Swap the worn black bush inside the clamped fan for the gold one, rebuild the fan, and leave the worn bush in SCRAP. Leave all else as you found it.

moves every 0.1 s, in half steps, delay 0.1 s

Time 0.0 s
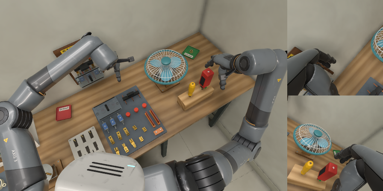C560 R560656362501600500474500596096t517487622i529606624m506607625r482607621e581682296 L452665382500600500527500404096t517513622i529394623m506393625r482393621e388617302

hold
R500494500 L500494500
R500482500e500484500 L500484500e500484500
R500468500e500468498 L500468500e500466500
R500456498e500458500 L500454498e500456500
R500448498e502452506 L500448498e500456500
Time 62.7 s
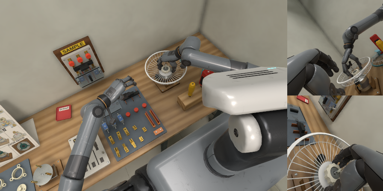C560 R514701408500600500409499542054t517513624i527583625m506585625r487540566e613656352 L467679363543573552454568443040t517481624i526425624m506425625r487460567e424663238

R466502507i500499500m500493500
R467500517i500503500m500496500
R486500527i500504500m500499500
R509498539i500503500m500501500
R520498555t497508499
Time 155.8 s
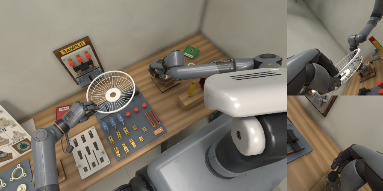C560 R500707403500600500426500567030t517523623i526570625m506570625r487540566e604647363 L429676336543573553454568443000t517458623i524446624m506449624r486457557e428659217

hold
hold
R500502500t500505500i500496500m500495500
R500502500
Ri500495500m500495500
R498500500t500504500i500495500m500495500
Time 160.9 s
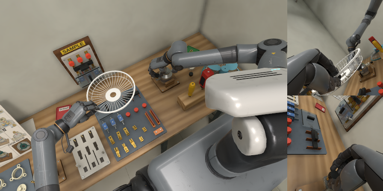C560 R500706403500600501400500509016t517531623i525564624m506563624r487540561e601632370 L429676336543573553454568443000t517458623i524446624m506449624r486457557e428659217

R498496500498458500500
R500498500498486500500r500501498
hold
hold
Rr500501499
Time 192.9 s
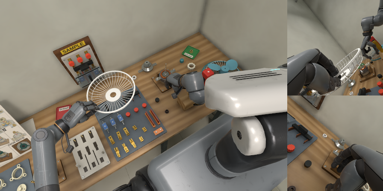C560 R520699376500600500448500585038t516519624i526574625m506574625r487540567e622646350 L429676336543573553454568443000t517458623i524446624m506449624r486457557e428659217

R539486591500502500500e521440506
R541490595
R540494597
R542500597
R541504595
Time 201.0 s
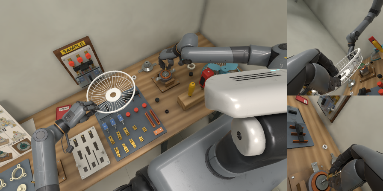C560 R512699410500600500409501542006t517534623i524558625m506555624r487542556e613635362 L429676335543573553454568443000t517458623i524446624m506449624r486457557e428659217

R500528502
R500522502
R500520502
R500520502
R500518502
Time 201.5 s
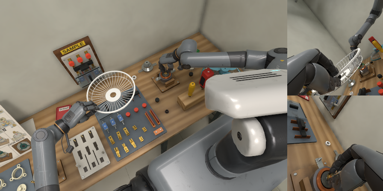C560 R512708410500600500409500542006t517534623i524558625m506555624r487542556e612640362 L430676335543573553454568443000t517458623i524446624m506449624r486457557e428659217

R500510502
hold
R502504502500498500500
hold
R502504502500500500500
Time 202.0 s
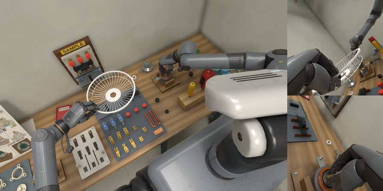C560 R512709410500600500409500542006t517534623i524558624m506554624r487542556e612640362 L430676335543573553454568443000t517458623i524446624m506449624r486457557e428659217

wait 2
R500502502t500509497i500495498m500497498r500501500
R500500502t500503499i500498499m500499499r500501500
Rt500499500i500501500m500501500r500499500
R502496502t500499500i500502500m500501500r500499500
R502478500t500499500i500502500m500502500
R500458500t500498500i500502500m500503500e506472506
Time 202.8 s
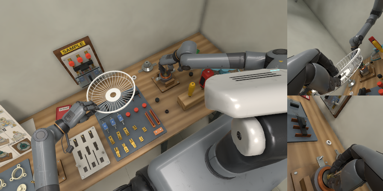C560 R512709411500600500409500542009t517532623i525559625m506556624r487542556e612640362 L429676336543573553454568443000t517458623i524446624m506449624r486457557e428659217

R500448500t500494500i501506500m500507500r500500502
R500446498t500489500i501512500m500514500r500499505
R500444500t500485500i501515500m500518500r500498506
R500446500t500484500i501516500m500518500r500498506
R500446500t500490500r500500505
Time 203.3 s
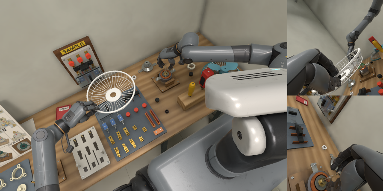C560 R512695411500600500409500542032t517521623i526571625m506570624r487541561e614633363 L429676336543573553454568443000t517458623i524446624m506449624r486457557e428659217

R496446500t500496500r500500504
R482458501
R462472505
R439498511
R419520512500498500500
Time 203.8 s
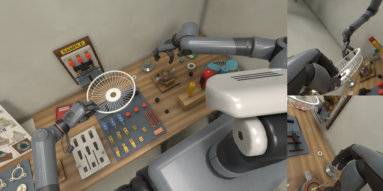C560 R508683411500600500409500542053t517512623i527581625m506581624r487540566e612629365 L430676335543573553454568443000t517458623i524446624m506449624r486457557e428659217

R407536513500496500500
R405544513
R409552511502498500500
R411558511
R417564510502498502500
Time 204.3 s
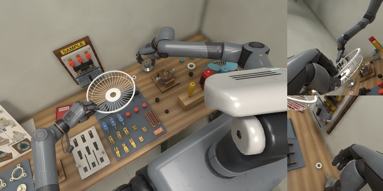C560 R484693415501600499408501540053t517512623i527582625m506581624r487540566e588640371 L429676336543573553454568443000t517458623i524446624m506449624r486457557e428659217

R427570510502496502500
R442574508
R456572507e437520487
R474568506e455516487
R486560503502498502500
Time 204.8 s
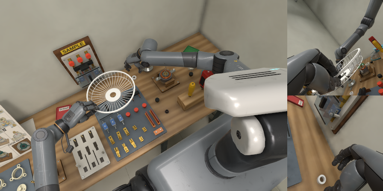C560 R466712417500600499407501538053t517512623i527582625m506581624r487540566e566648369 L429676336543573553454568443000t517458623i524446624m506449624r486457557e428658217

R496538500
R500514500
hold
hold
R500518500t500505500i500497500m500498500
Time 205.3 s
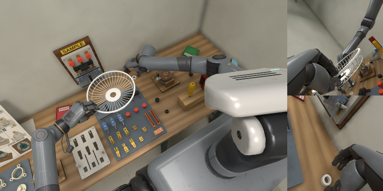C560 R464721418500600500407500537053t517512623i527582625m506581624r487540566e562650367 L429676336543573553454568443000t517458623i524446624m506449624r486457557e428659217

R500538502i500495500m500496500
R500544500
R500540502t500503500i500499500m500499500
R500524500t500507499i500498500m500498500r500501499
Rt499500500i500499500m500500501r500501500
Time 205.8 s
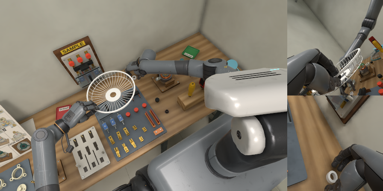C560 R463729418500600500407500537045t517516623i526577624m506578624r487540566e557653365 L429676336543573553454568443000t517458623i524446624m506449624r486457557e428659217

Rt500505500i500497500m500498500r500500499
Rt501509499i499494499m500495499r500500497
Rt501512498i499493499m500494498
R502504500m500495499r500500497
R500502500t500508499i500496500m500496500r500500497
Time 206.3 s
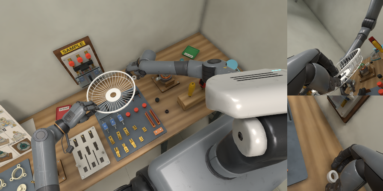C560 R464729418500600500407500537033t517523623i526572624m506573623r487541563e557653365 L430676335543573553454568443000t517458623i524446624m506449624r486457557e428659217

Rt500504500i500496500
R502500500t500503500m500497500r500500497
Rt500504500i500496500m500497500
Ri500495500m500497500r500501497
Rt500505499
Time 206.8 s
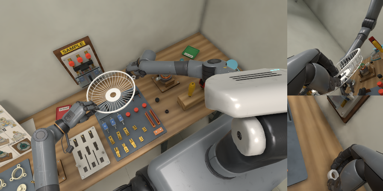C560 R463729418500600500407499537022t517530622i526569624m506568623r487540559e558653365 L429676335543573553454568443000t517458623i524446624m506449624r486457557e428659217

Rt501506498i500495499m500496499
Rt501507499i500495499r500501499
hold
Rr500501499
Ri500494499m500496499
Rt501507498
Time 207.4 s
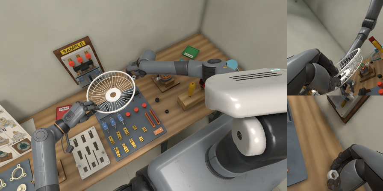C560 R464729418500600500407500537020t517531623i525568624m506567624r486543556e558653365 L429676335543573553454568443000t517458623i524446624m506449624r486457557e428659217

R500498500
R500480500
R502456500
R506436500
R512426497500502500500
R524422496
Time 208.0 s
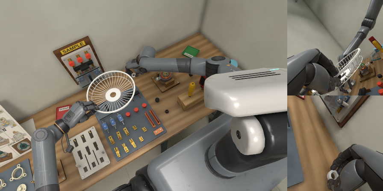C560 R464721418500600500407500537020t517530623i525567625m506567624r486543556e562651367 L429676336543573553454568443000t517458623i524446624m506449624r486457557e428659217

R536424495
R552430492498502500500e567470517
R561434489
R575438488498502498500
R585444487498502498500
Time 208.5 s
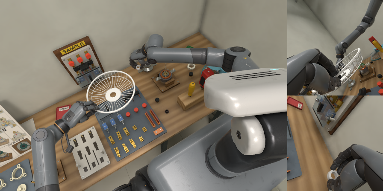C560 R475700416499600501408499539020t517530623i525567625m506567624r486543556e579644371 L429676336543573553454568443000t517458623i524446624m506449624r486457557e428659217

R591450485498502500500
R595452485498502500500
R597456485
R593462485498502500500
R575478488
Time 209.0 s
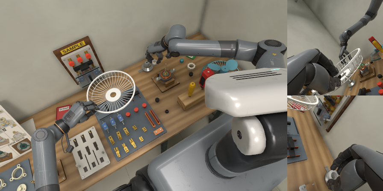C560 R500686412500600501409500540020t517530623i525567625m506567624r486543556e605634368 L430676336543573553454568443000t517458623i524446624m506449624r486457557e428659217

R556496492498502498500
R532516498
R512532501e508498495
R502536500e502506498
R500534500
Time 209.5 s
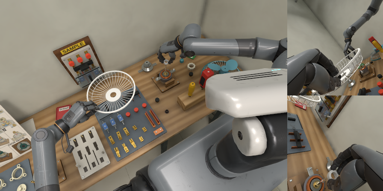C560 R513687410500600500409500542020t517530623i525567625m506567624r486543556e615628363 L430676336543573553454568443000t517458623i524446624m506449624r486457557e428659217

R502534498t501509498m500497500
R500532500
R500532500
R500534500
R500534500
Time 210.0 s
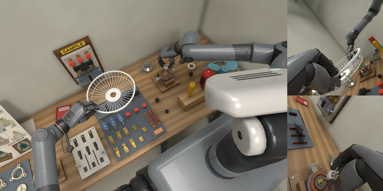C560 R513696410500600500409501542020t517530623i525567625m506567624r486543556e614632363 L430676335543573553454568443000t517458623i524446624m506449624r486457557e428659217

R500532500
R500532498
R500530498
R500520500
R500508502
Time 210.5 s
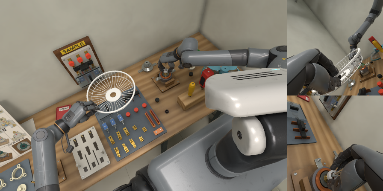C560 R513705410500600500409501542020t517530623i525567625m506567625r486543556e613637362 L429676336543573553454568443000t517458623i524446624m506449624r486457557e428659217

R500504500
R498504498
R500504496
hold
R504500500
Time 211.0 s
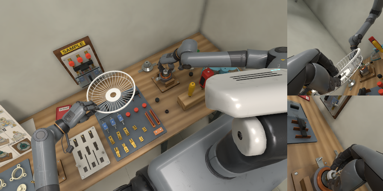C560 R513707410500600500409501542020t517530623i525567625m506567625r486543556e613638362 L429676336543573553454568443000t517458623i524446624m506449624r486457557e428659217

hold
R504500500
R502500504
hold
R500500504
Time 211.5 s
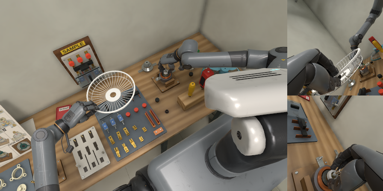C560 R513707410500600500409500542020t517531623i525567625m506567625r486543556e613638362 L429676335543573553454568443000t517458623i524446624m506449624r486457557e428659217

R498500502 Lm501527479
R498502500
R500512500
R500520498
R502518500
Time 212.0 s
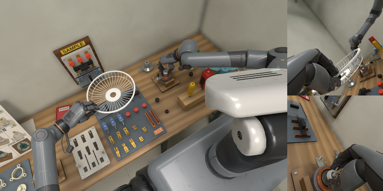C560 R513707410500600500409500542020t518530623i525567625m506566624r486543556e612639362 L430676335543573553454568443000t517458623i524446624m506449624r486457557e428659217

R500508500
R502506500500500500500
hold
hold
Rt500508498i500495499
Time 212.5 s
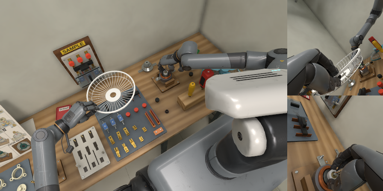C560 R513709410500600500409500542020t518530623i525567625m506566624r486543556e612639361 L430676335543573553454568443000t517458623i524446624m506449624r486457557e428659217

R500504500t500504499i500498500m500499500
R500500500t500499500i500501500m500501500
hold
R500498500t500498500i500501500m500502500
R500480500t500498500i500502500m500502500
R500458500t500497500i500503500m500503500
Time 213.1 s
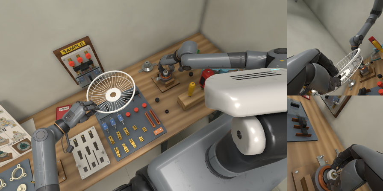C560 R513708410500600500409501542024t518528623i526569625m506568625r486543556e612639362 L429676336543573553454568443000t517458623i524446624m506449624r486457557e428659217

R500448500t500490500i501509500m500508500r500499504
R502446500t499486500i501511500m500512500r500498506
R500446500m500509500r500498508
R500448500m500505500
R500448500t500497500r500500504
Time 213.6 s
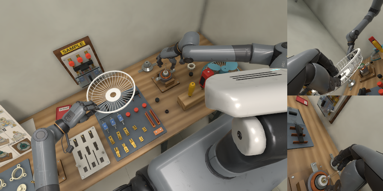C560 R513694410500600500409500542049t517515623i527581625m506580625r487540563e615633362 L429676336543573553454568443000t517458623i524446624m506449624r486457557e428659217

R500452502
R497462512
R492480529r500500501
R486508553
R479530572
